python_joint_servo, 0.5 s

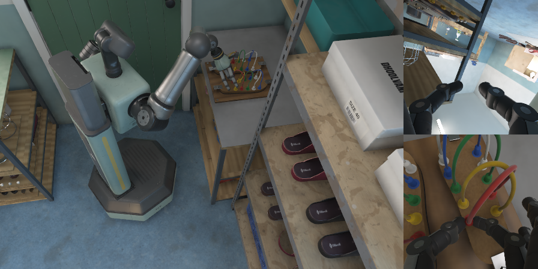R joints 139 1 -139 99 -69 20 -58, 602 -186 853, 33 -47 -82, -71 -70 12, 7, tips 0 -15 144, 23 77 145, 0 9 145, -23 77 145. L joints 36 28 -136 67 -69 41 -126, -82 306 407, -99 -9 -7, 11 -95 -30, 21, tips 0 20 145, 23 -101 130, 0 -19 147, -23 -102 129. Torso joints 481. Base. Camera -307 -932 2089, 37 39 -84, 76 -64 4
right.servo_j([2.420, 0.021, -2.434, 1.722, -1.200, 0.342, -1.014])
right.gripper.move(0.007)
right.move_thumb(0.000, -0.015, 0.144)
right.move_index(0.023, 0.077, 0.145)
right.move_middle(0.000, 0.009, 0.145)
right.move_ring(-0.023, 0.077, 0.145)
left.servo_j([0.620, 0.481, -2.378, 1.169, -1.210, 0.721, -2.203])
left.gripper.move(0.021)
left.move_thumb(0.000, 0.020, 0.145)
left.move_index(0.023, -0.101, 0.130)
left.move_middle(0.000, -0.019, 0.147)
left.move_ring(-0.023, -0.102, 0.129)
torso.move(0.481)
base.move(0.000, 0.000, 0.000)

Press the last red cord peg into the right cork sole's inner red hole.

right.servo_j([2.389, 0.040, -2.424, 1.728, -1.213, 0.305, -1.009])
right.gripper.move(0.000)
right.move_thumb(0.000, -0.001, 0.138)
right.move_middle(0.000, -0.013, 0.133)
left.servo_j([0.619, 0.479, -2.379, 1.166, -1.210, 0.723, -2.204])
left.move_index(0.023, -0.103, 0.129)
left.move_middle(0.000, -0.018, 0.147)
